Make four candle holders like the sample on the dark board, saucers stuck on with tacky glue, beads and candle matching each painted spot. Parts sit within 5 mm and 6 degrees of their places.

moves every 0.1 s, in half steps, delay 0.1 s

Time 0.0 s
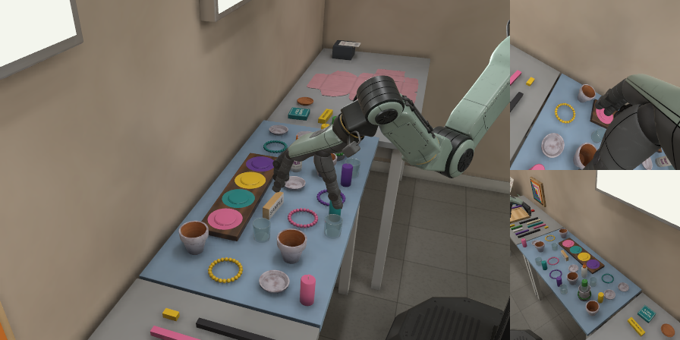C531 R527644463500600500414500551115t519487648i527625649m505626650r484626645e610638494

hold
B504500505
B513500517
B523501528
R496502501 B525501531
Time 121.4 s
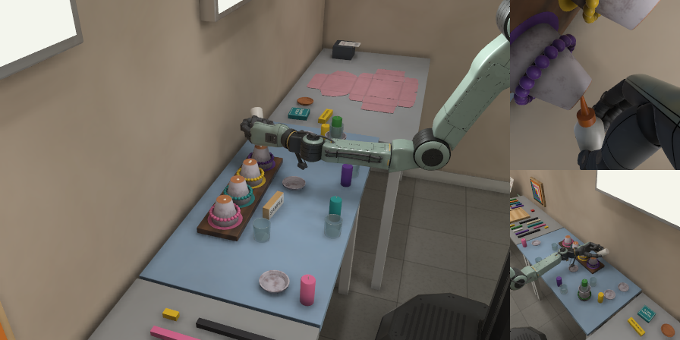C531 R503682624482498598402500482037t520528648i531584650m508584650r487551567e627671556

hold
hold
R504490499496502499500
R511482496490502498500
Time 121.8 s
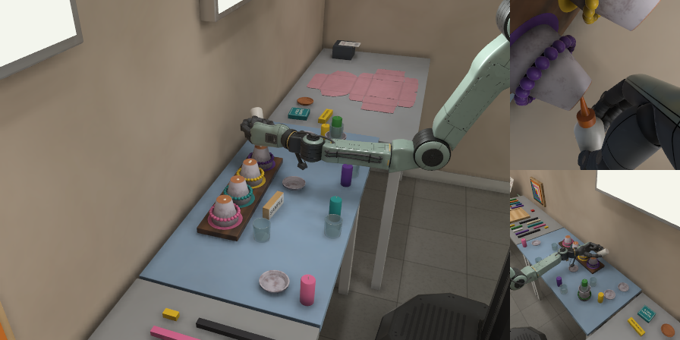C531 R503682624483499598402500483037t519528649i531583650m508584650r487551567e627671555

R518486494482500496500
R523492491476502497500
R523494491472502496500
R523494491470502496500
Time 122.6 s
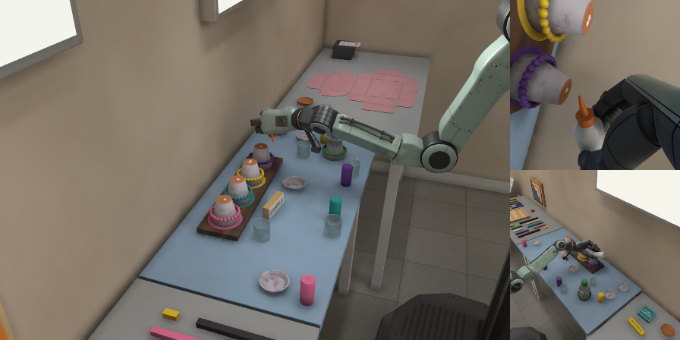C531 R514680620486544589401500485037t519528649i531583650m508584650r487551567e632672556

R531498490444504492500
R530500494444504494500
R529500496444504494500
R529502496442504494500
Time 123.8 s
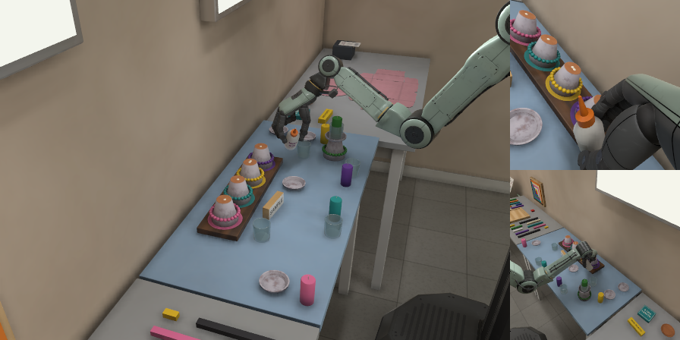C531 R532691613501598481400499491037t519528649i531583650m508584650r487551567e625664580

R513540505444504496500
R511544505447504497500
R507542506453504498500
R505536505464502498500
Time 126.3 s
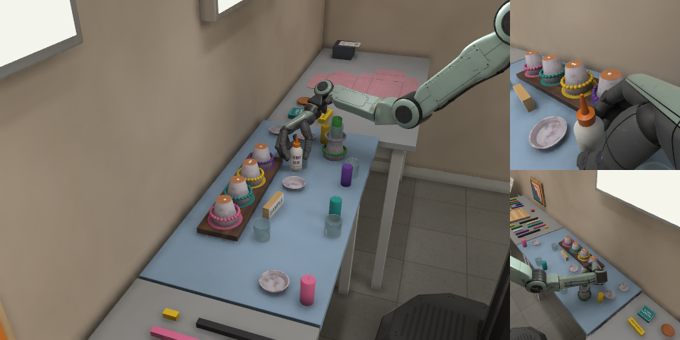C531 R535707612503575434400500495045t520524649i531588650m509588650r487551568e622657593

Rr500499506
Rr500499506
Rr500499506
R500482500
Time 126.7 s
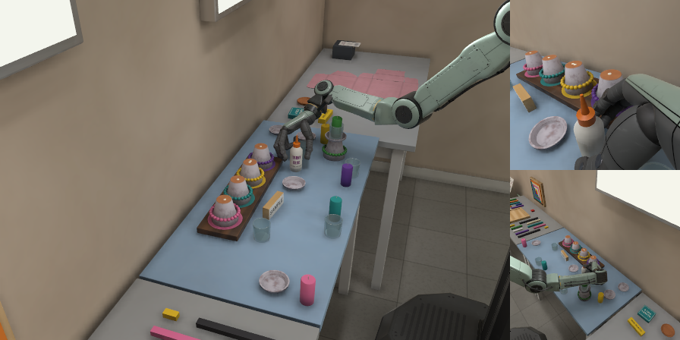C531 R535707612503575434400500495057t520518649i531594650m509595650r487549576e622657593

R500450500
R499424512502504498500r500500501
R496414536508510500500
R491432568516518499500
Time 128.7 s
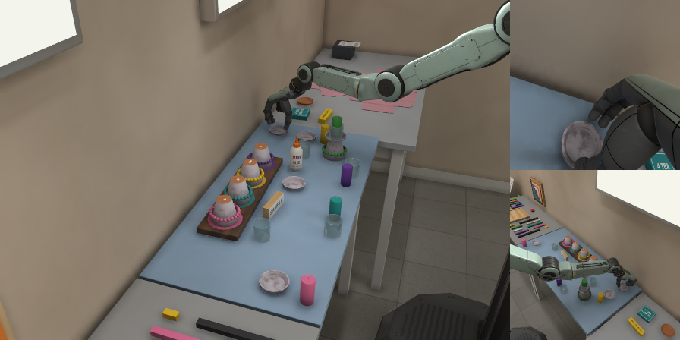C531 R523709682500600500426500567058t520518649i530594650m509595650r487548580e609640604

hold
hold
Rt499496500i500504500m500503500
Rt499493500i500507500m500507500
Rt500490500i500510500m500510500
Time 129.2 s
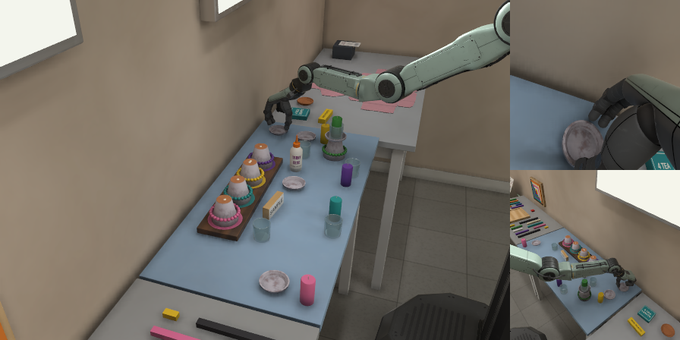C531 R523710682500600500426500567064t519515649i530598650m509598650r487548580e609640604

Rt500489500i500511500m500511500
R500500500500502500500t500489500i500510500m500510500
Rt500493500
hold
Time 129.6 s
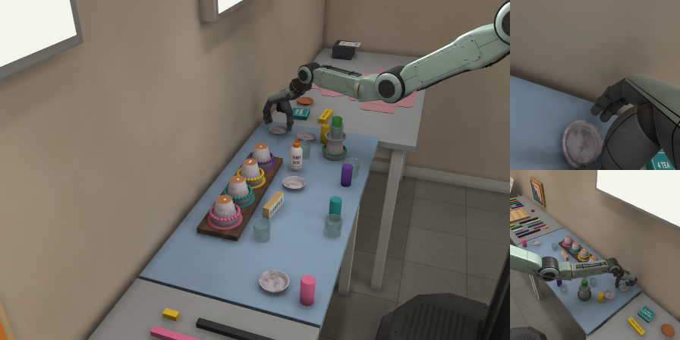C531 R523710682500600500426500568089t519502649i531610650m509610650r487548580e609640604

hold
R500506500
R500518500
R500524500
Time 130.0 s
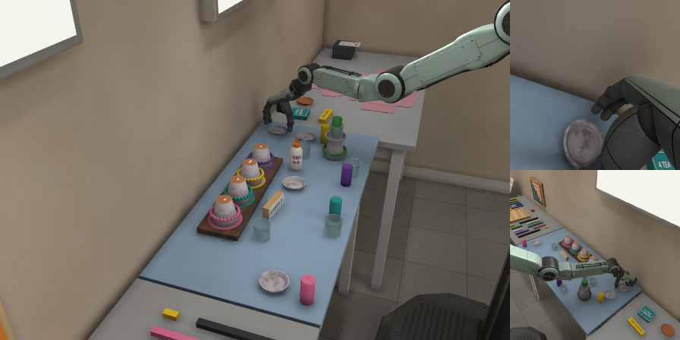C531 R523712682500600500426500568091t519501649i531611650m509611650r487548580e608640605

R500522500
R500516500
hold
hold
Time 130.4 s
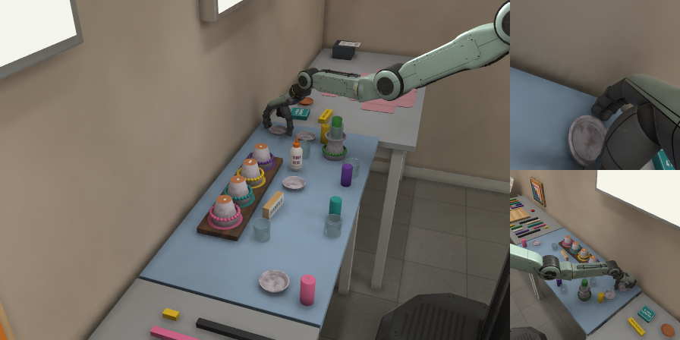C531 R523715682500600500426500568091t519501649i531611650m509611650r487548580e608638605

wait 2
Rt500504500i500497500m500497500
Rt500507500i500493500m500493500
Rt500510500i500490500m500490500
Rt500511500i500489500m500489500
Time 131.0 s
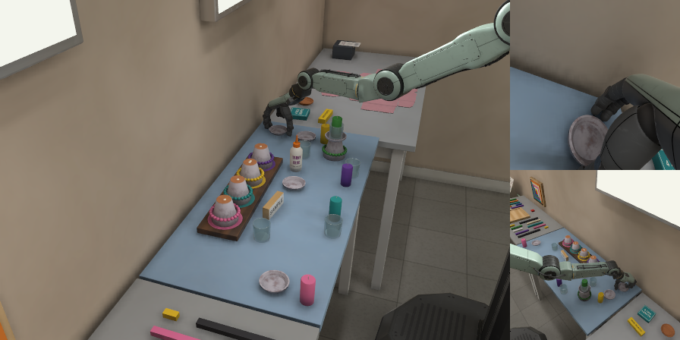C531 R523715682500600500426500568081t520506649i531606650m509607650r487548580e608638605

Rt500502500i500499500m500499500
Rt500505500i500498500m500498499r500500498
Rt500509500i500497500m499497499r500500496
Rt500510500m499495499
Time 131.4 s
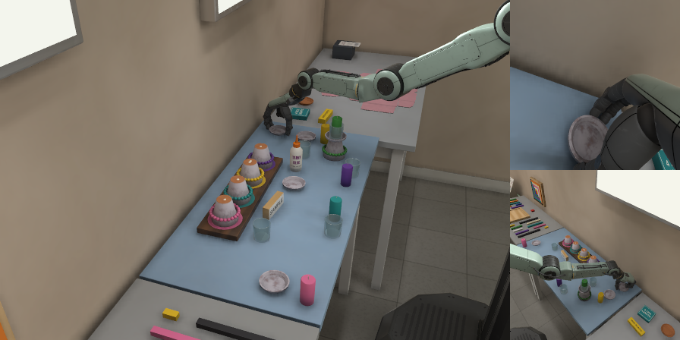C531 R523715682500600500426500568070t519512649i531601650m508601650r487549578e608638605

Rt500510500i500494500m500494500r500500496
Rr500500497
R500486498r500500497
R498460498t501510499m500494499r500501497
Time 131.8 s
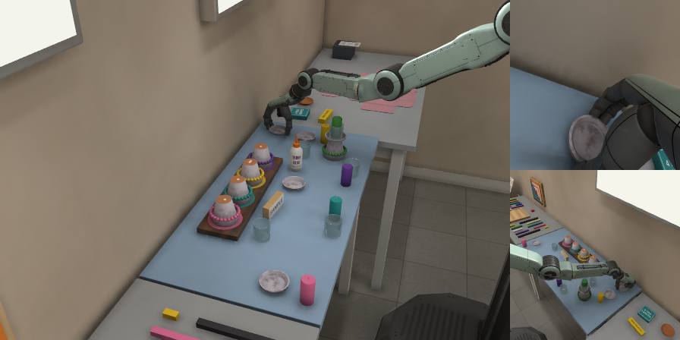C531 R523714682500600500426500568069t519512649i531600650m508601650r487549574e608639605

R495438487r500501497
R492426470
R489426455r500501497
R480434432
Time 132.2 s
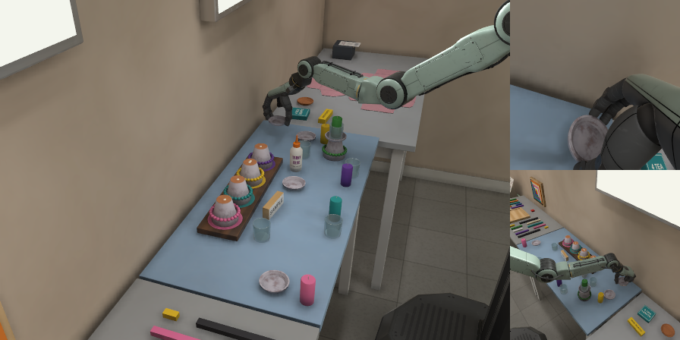C531 R522699676499600501426499568069t520512649i531600650m508600650r487550570e610645599

R474446411
R472462396r500501498
R470474391
R469486389
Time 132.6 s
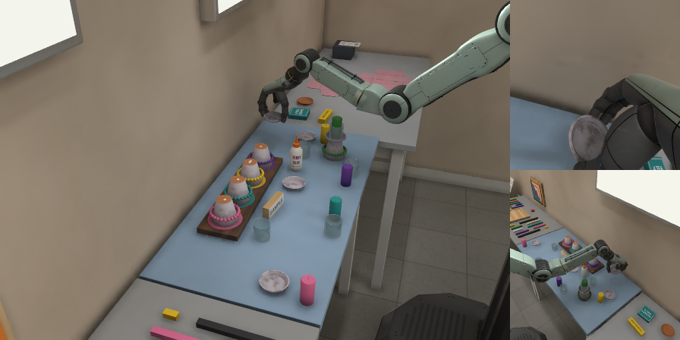C531 R516689654499600501426499568069t520512649i531600650m508600650r487551568e610652588

R469492389
R469498387
R469500389
R472500396
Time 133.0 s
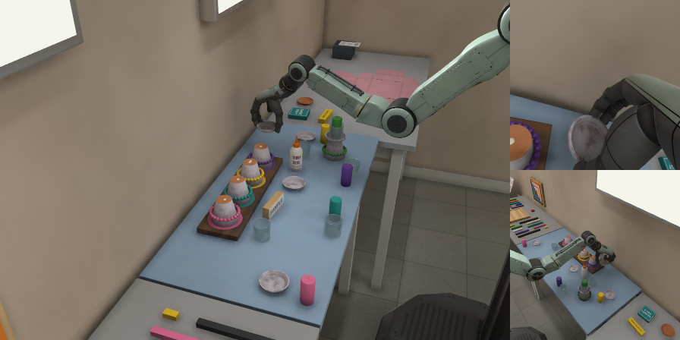C531 R509688629499600501426499568069t520512649i531600650m508600650r487551567e609657575

R475500407
R479500426
R485500448
R494500472
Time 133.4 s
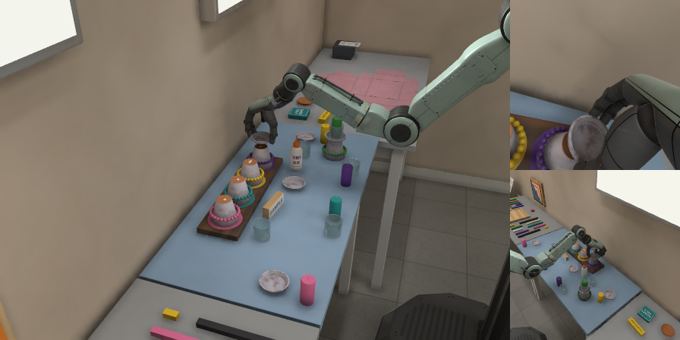C531 R505688612499600501426499568069t520512649i531600650m508600650r487551567e608658568

hold
R500500500
hold
R500502500
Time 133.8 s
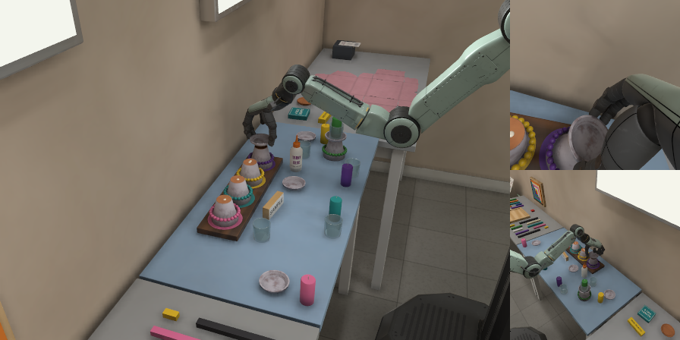C531 R505688611500600500426500568069t520512649i531600650m508600650r487551567e607658567

R500516500
R500526500
R502520500
hold
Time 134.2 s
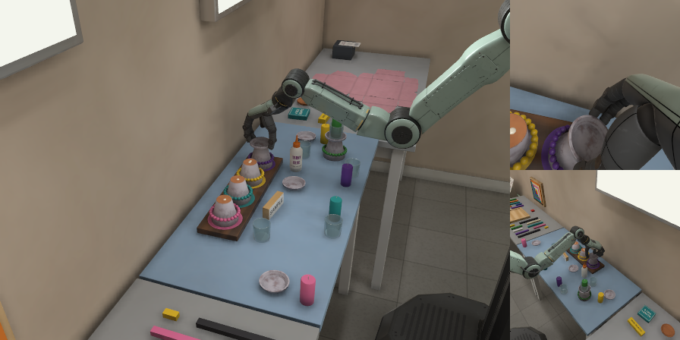C531 R505692611499600500426500568069t520512649i531600650m508600650r487551567e608659567

hold
Rt500505500i499498500m500498500
R500502500t500499500i500499500m500499500
Ri500501500m500501500
Rt500499500
Ri500501500m500501500
Rt500499500i500502500m500501500
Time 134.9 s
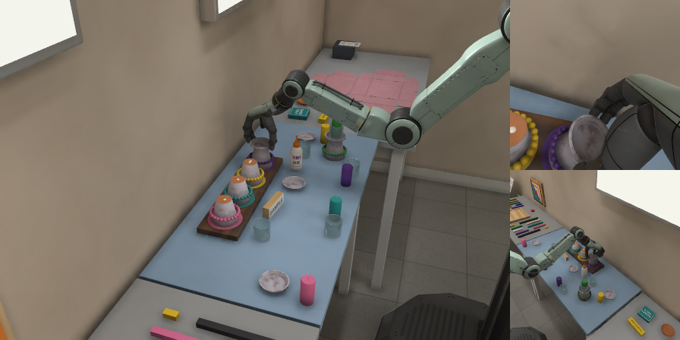C531 R505692611500600500426500568072t520510649i531601650m508602650r487551567e608659567

Rt500495500i500505500m500505500r500500501
Rt500492500i500508500m500508500r500498506
Rt500492500i500508500m500508500
Rr500499506
Rr500499507
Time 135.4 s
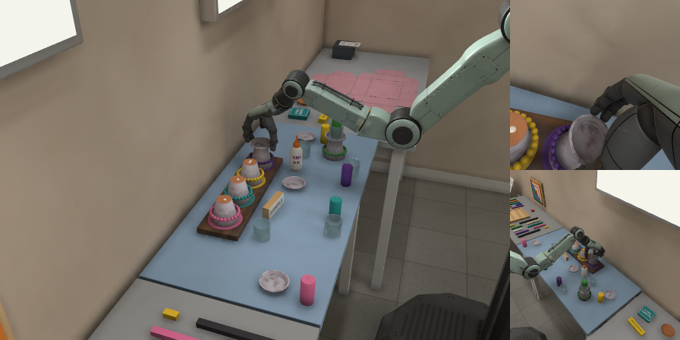C531 R505692611500600500426500568088t520503649i531609650m509610650r487549573e609659567

Rr500499506
R503486505500496500500
R510460512500492500500r500500502
R527450535500484500500
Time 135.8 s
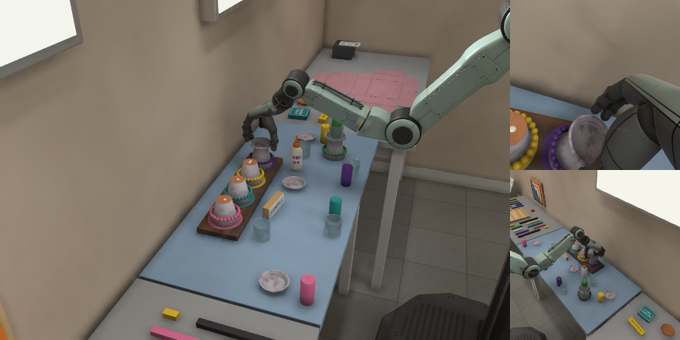C531 R505690612500600500425500566090t520501649i531611650m509611650r487548579e608659568

R553462567500472500500
R571480587498462500500
R575492596498456500500
R575500596500454500500
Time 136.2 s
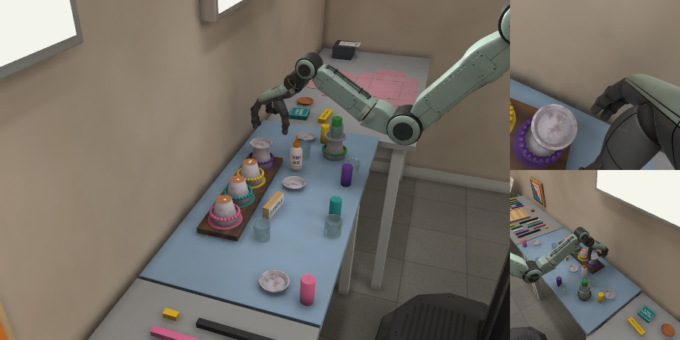C531 R517683627500600500411500546090t520501649i531611650m509611650r487548580e616660579

R574502594500452500500
R572504591500452498500
R574512594500452498500
R573526590498452500500
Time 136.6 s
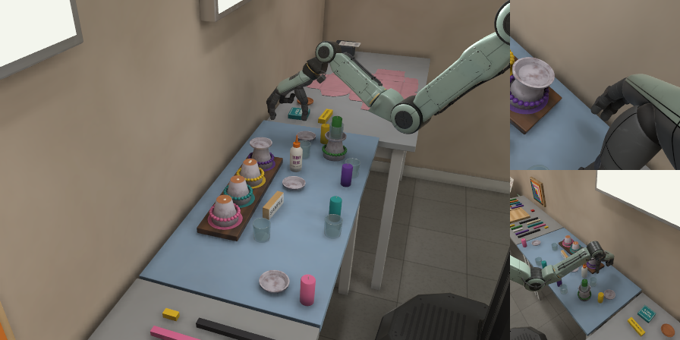C531 R534684648500600500401500511090t520501649i531611650m509611650r487548580e621656594

R568542584498456500500
R555556569500462500500
R537570545502470500500
R523578527502476498500
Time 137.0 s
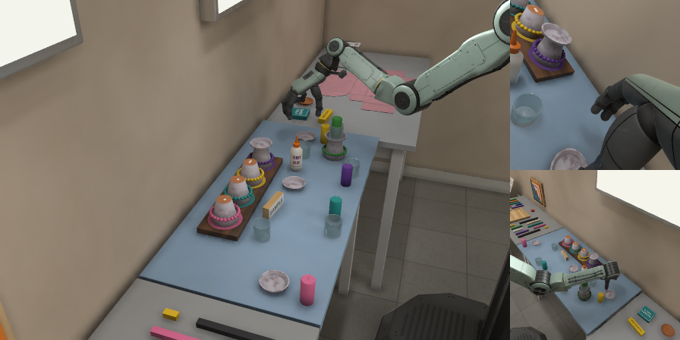C531 R547694665500600499402499479090t520501649i531611650m509611650r487548580e624648608

R511574515502486498500
R503562505
R500536498
R500510498
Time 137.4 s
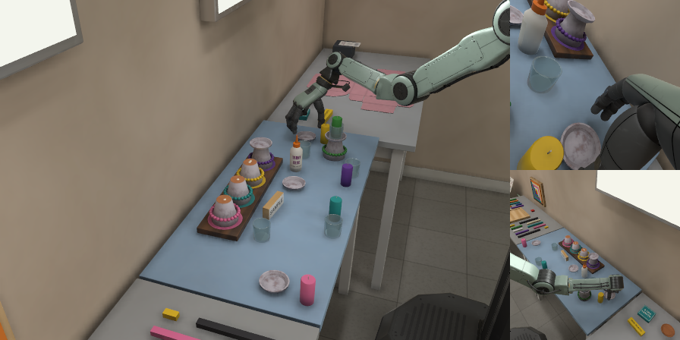C531 R549710668500600500405500470090t520501649i531611650m509611650r487548580e624646610

R500500498500498500500
hold
hold
R498512500
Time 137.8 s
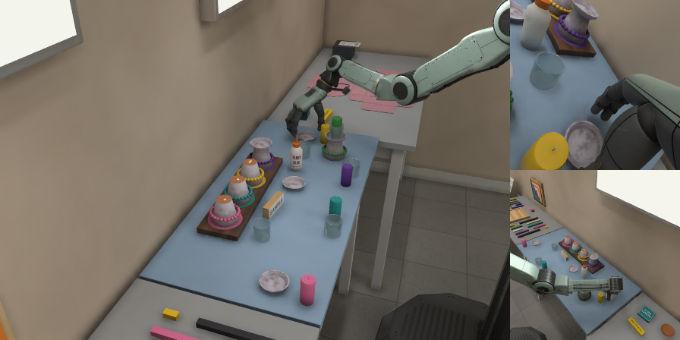C531 R550710668500600500405500469090t520501649i531611650m509611650r487548580e624645611

R498522500
R500524500
R500520502
R500512500
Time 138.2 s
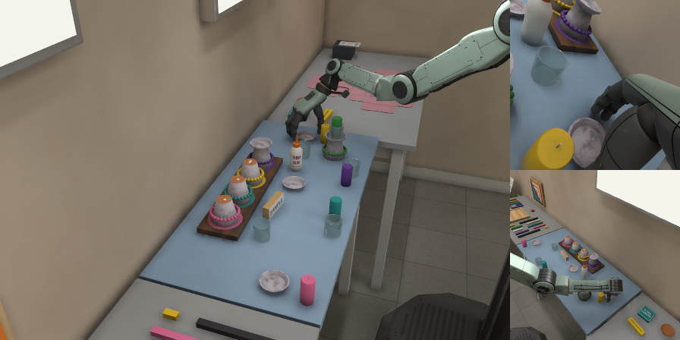C531 R549715668500600500405500469090t520501649i531611650m509611650r487548580e623644611

R500502500502502500500
hold
R500500500500500500500
hold
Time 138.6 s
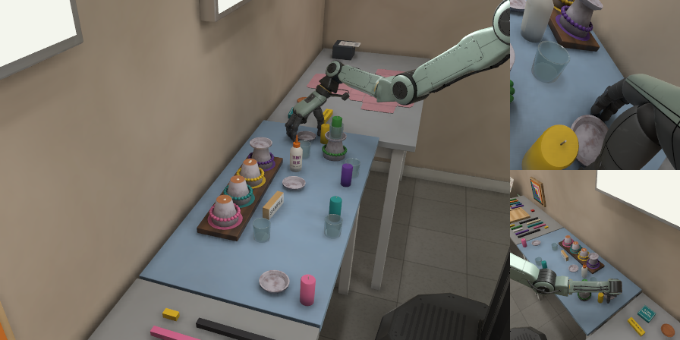C531 R549715668500600500405500470090t520501649i531611650m509611650r487548580e623645611

hold
Rt500503500i500499500m500498500
Rt500506500i500496500m500495500
Rt500509500i500492500m500491500
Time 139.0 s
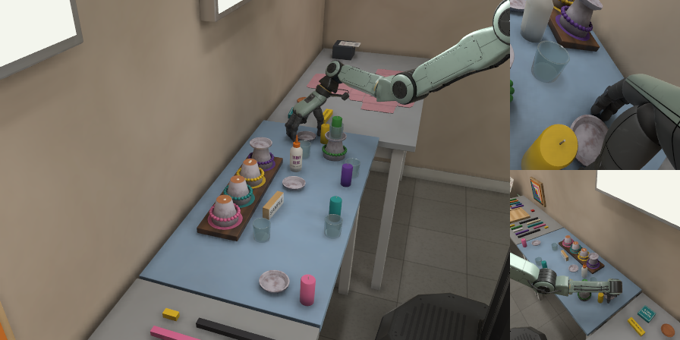C531 R549715668500600500405500470086t520504649i531609650m508609650r487548580e623644611

Rt500511500i500490500m500490500
Rt500510500i500489500m500490500
Rt500503500i500499500m500499500
Rt500506500i499500500m500498500r500500497
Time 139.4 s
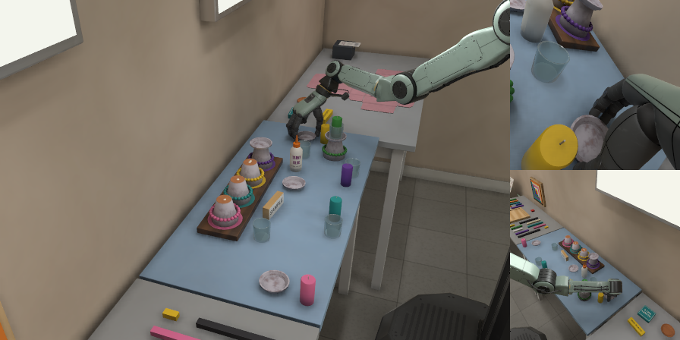C531 R549715668500600500405500470071t520511649i531601650m508601650r487548580e623644611

Rt500510500i499499500m500497499r500500496
hold
Rt500510500i500495500m500493499r500500496
R498494498
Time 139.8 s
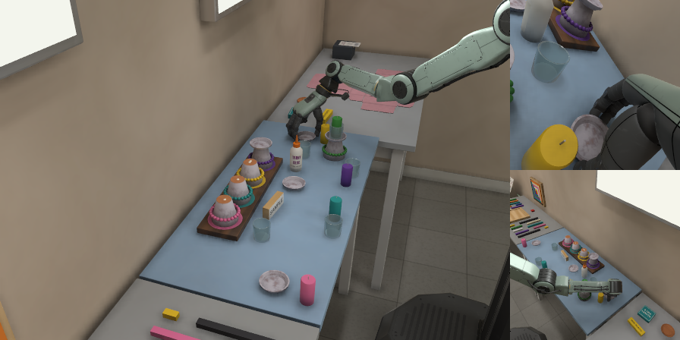C531 R549715668500600500405500470069t520513649i531601650m508602650r487548575e623644611

R498470498r500500497
R495442495t500510499r500501497
R486418479
R474408458r500501497
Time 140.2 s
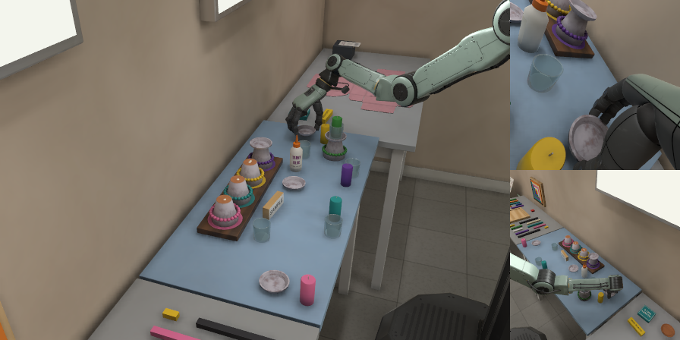C531 R548703666500600500405500470068t520513649i531600650m509601650r487549571e624647608

R460418438
R447434423r500501497
R441454412
R438466407
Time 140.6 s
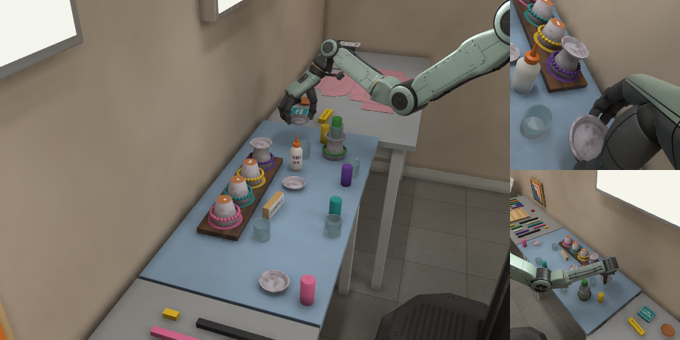C531 R537688649500600501405500470068t520513649i531600650m509601650r487550568e619651600

R437480404r500501499
R435486402
R435494402
R435498402
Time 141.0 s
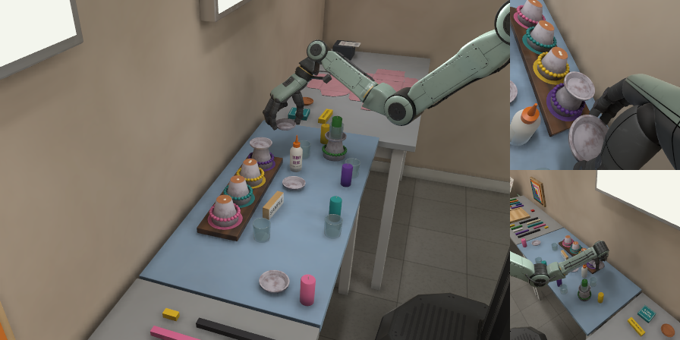C531 R523685628501600500405501470068t520513649i531600650m509601650r487551567e613654590

R435500402
R435500402
R437498404
R437498404
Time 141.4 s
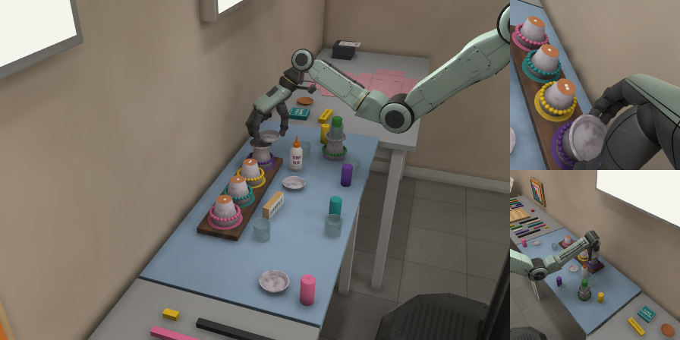C531 R509685606501600500405501470068t520513649i531600650m509601650r487551567e607654580

R440500409
R447504417
R460516438
R474524460
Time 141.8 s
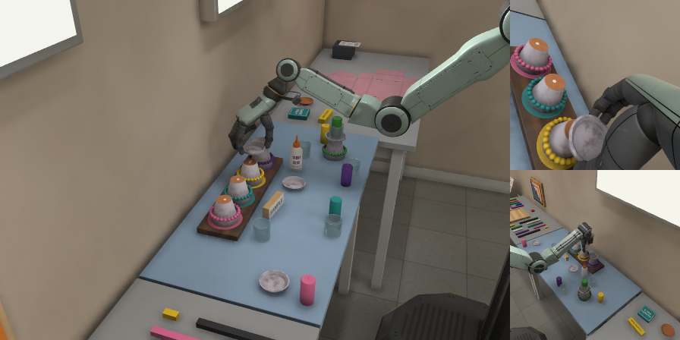C531 R497687587501600500405501470068t520513649i531600650m509601650r487551567e601652572

R489516483
R499504496
hold
hold
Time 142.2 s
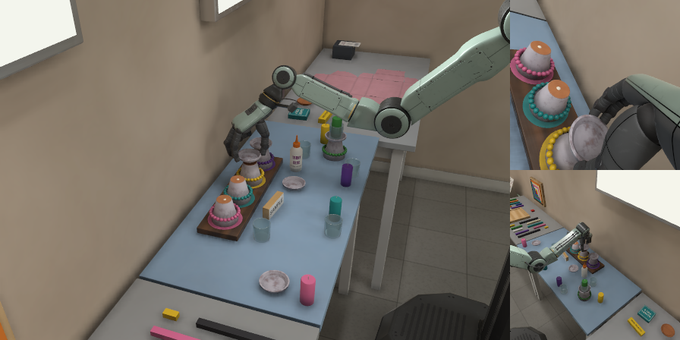C531 R495689585500600500405500470068t520513649i531600650m509601650r487551567e601652571

R500516502
R502528502
R502520500
hold
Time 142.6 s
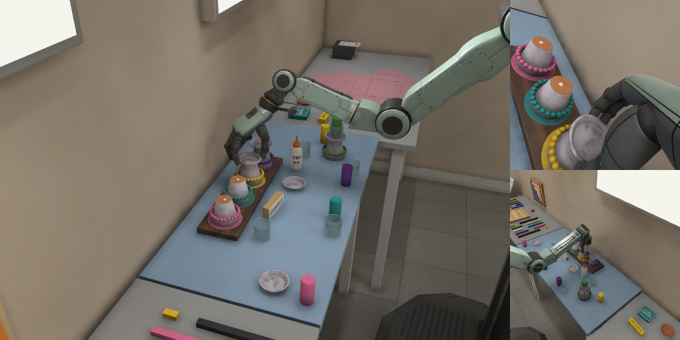C531 R495692585500600500405500470068t520513649i531600650m509601650r487551567e602653571

R502502500
hold
Rt501508500i500497500m499495500
Rt500503500i500499500m500498500
Rt500499500i500501500m500501500
hold
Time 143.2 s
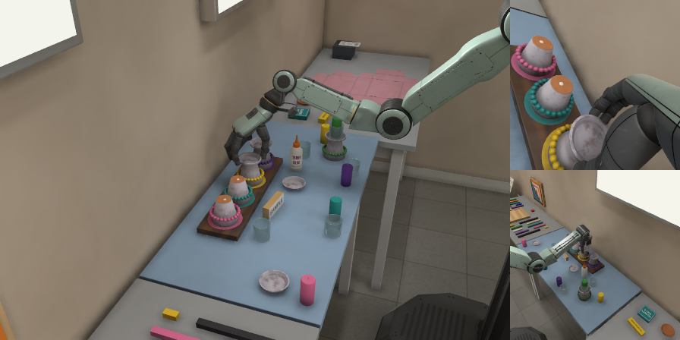C531 R495692585500600500405500470070t520512649i531601650m508602650r487551567e602653571

Rt500499500i500501500m500501500
Rt500499500i500501500m500501500
Rt500497500i500503500m500503500
R500500500t500493500i500507500m500506500r500499503
Rt500490500i500509500m500509500r500497507
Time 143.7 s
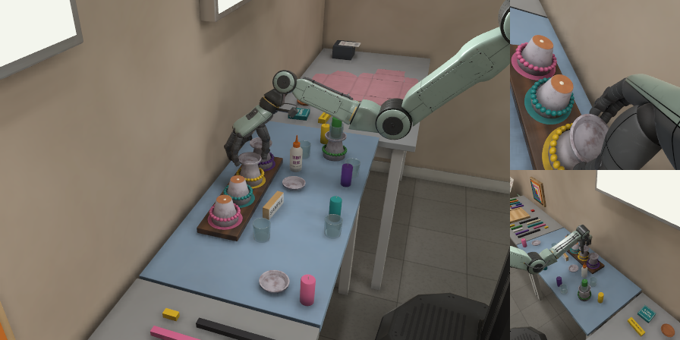C531 R496693585500600500405500470080t519507649i531606650m508607650r487551569e602653570

Ri500506500m500506500r500497508
Rr500498508
Rt500499500r500500506
R500494500
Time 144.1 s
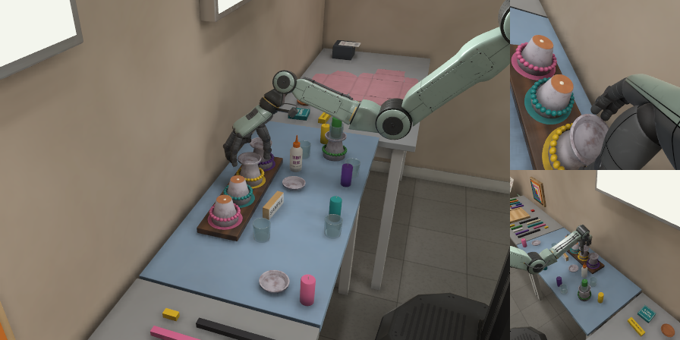C531 R496693585500600500405500470091t519501649i531611650m508611650r487548578e602653570

R500470500
R506448499500498500500
R541448499500490500500
R580464499500482500500
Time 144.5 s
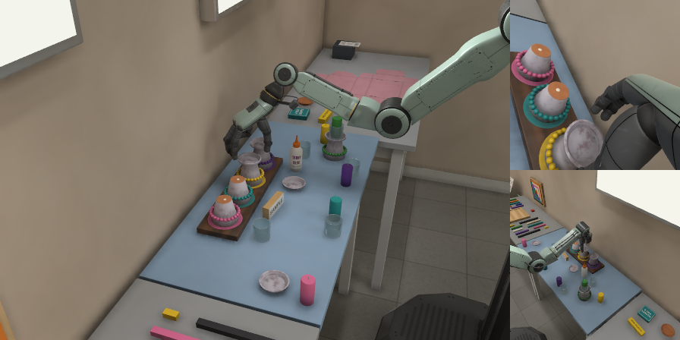C531 R499684585500600500406500467090t519501649i531611650m508611650r487549579e603654571

R603492498500476500500
R609516497498472498500
R603544498498470498500
R588568499498470498500
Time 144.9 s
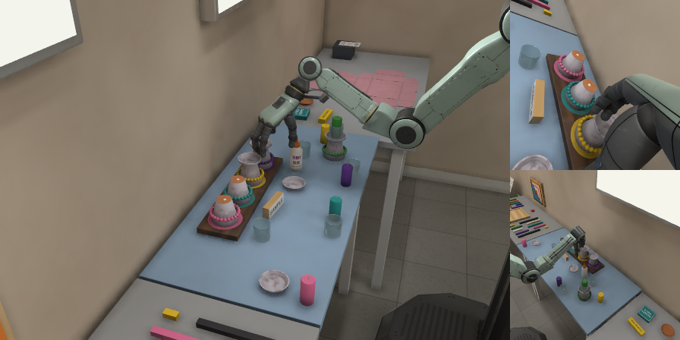C531 R522686585499600500414499449090t519501649i531611650m508611650r487549579e617663570

R562588497498474498500
R535594497500478498500
R516582499500488498500
R504564499
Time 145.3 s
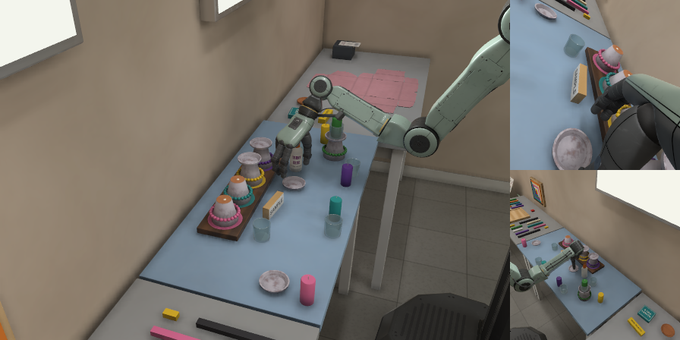C531 R531705585500600500423500436090t519501649i531611650m508611650r487549579e625668569

R500534500
R500510500
hold
hold
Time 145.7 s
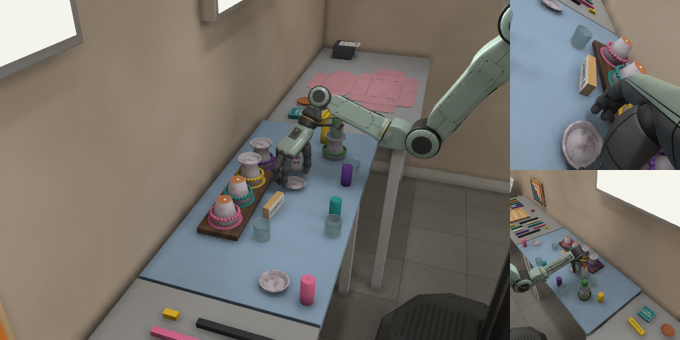C531 R531710585500600500423500436090t519501649i531611650m508611650r487549579e626668568

R500512500
R502524500
R502524500
R500520500
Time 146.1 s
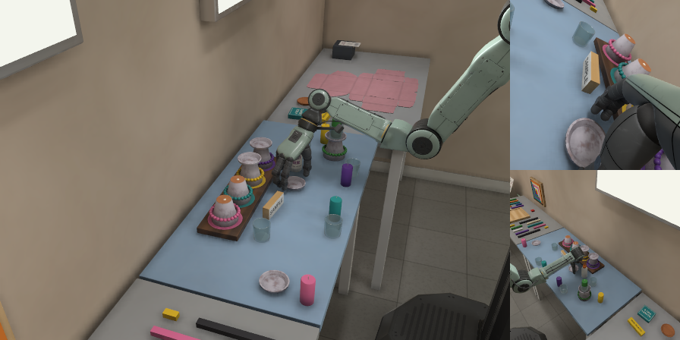C531 R532714585500600500423500436090t519501649i531611650m508611650r487549579e627669568

R500512500
hold
R500500500
hold
Rt500502500m500498500
Rt500506500i500496500m500495500
Rt500509500i500493500m500491500
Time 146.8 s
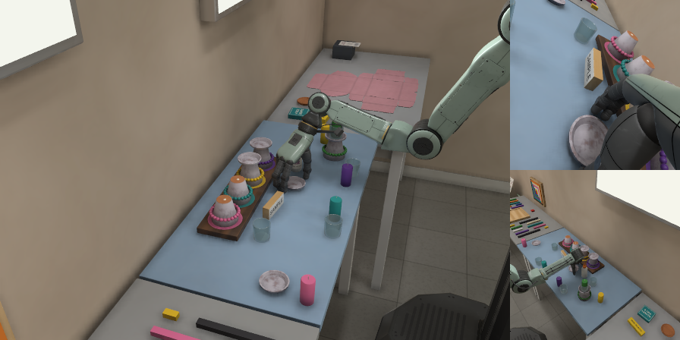C531 R532715585500600500423500436089t519502649i531611650m508610650r487549579e627669568

Rt500511500i500490500m500490500
Rt500510500i500489500m500489500
Rt500504500i500496500m500495500
Rt500498500i499500500m500501500
